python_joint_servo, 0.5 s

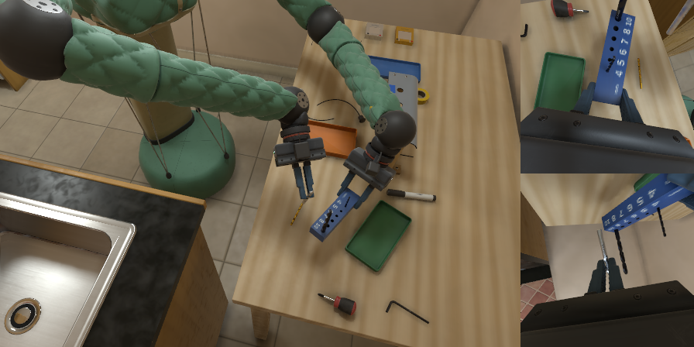R joints 104 22 -128 99 -141 83 -54, 923 -137 192, 75 -45 -48, 53 85 2, 7. L joints 59 14 -49 64 -108 81 -51, 979 -20 102, 3 -53 -85, -100 -7 1, 42. Torso joints 742. Camera 1144 -479 895, -40 36 -84, 68 74 -1
right.servo_j([1.815, 0.390, -2.235, 1.729, -2.469, 1.442, -0.945])
right.gripper.move(0.007)
left.servo_j([1.022, 0.244, -0.854, 1.121, -1.877, 1.414, -0.892])
left.gripper.move(0.042)
torso.move(0.742)

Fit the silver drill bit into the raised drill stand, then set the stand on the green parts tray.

right.servo_j([1.784, 0.288, -2.308, 1.616, -2.634, 1.511, -0.899])
right.gripper.move(0.000)
left.servo_j([1.026, 0.247, -0.851, 1.115, -1.861, 1.423, -0.928])
left.gripper.move(0.032)
